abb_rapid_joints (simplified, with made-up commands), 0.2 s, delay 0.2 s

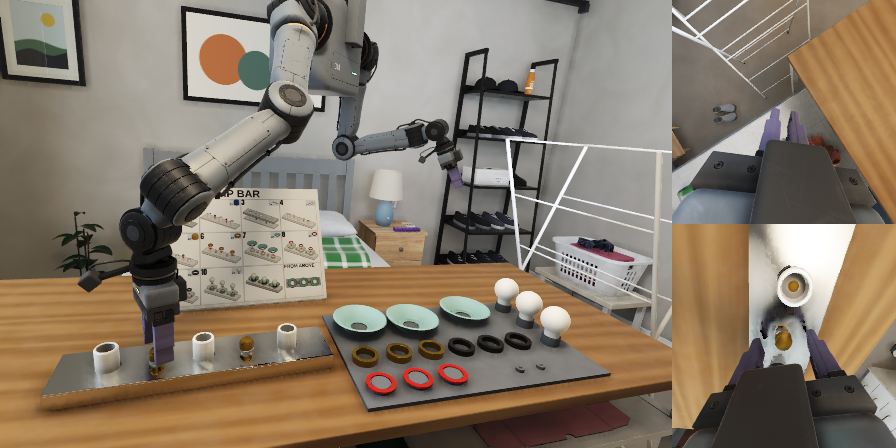R joints 30 36 121 44 61 -38 125, 80 -722 61, 0 0 -100, 88 -47 0, 62. L joints -14 10 1 124 -5 -82 4, 437 301 271, 48 13 -87, -4 -98 -17, 14. Torso joints 780. Base. Camera 559 -1138 446, -37 90 -26, 92 40 8
T_ROB_R: MoveAbsJ [30.0,35.5,120.7,43.8,61.0,-38.1,125.5], v10, fine, tool0;
T_ROB_R: g_MoveTo 61.9;
T_ROB_L: MoveAbsJ [-14.0,9.7,1.3,124.0,-5.1,-81.7,3.8], v10, fine, tool0;
T_ROB_L: g_MoveTo 14.0;
Set_torso [780.2];
Set_base [0.0,0.0,0.0];

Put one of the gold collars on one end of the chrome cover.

T_ROB_R: MoveAbsJ [40.3,24.2,111.6,62.3,69.0,-39.9,119.0], v400, fine, tool0;
T_ROB_L: MoveAbsJ [-14.0,9.7,1.3,124.0,-5.1,-81.8,3.8], v10, fine, tool0;
Set_base [0.0,0.1,0.0];
